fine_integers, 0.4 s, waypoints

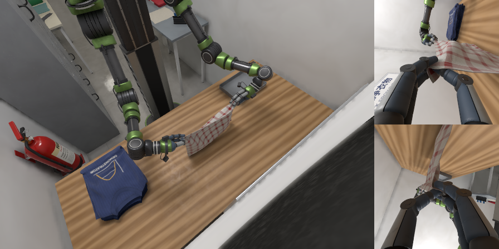R 640 -169 272, -12 82 -56, -87 -36 -34, 0, tips 0 1 142, 12 4 147, -12 1 148. L 637 178 271, 1 -100 -4, 0 4 -100, 0, tips 0 -1 141, 12 -6 147, -12 -4 147. Base. Camera 1013 -329 1049, -46 25 -85, 58 81 -8
64034,-16871,27188,-19761,10871,7259,0,0,83,14197,1152,370,14746,-1151,109,14774,63728,17812,27145,-81,22659,-21715,0,0,-102,14141,1152,-577,14743,-1151,-416,14720,0,0,0

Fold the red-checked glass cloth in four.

61299,-16899,23786,-19946,11090,7299,0,0,2354,12670,1151,-2177,13228,-1152,-2241,13257,60967,17850,23764,-105,23207,-21137,45,0,-2288,12640,1152,2011,13229,-1151,1938,13297,-5,-9,-2
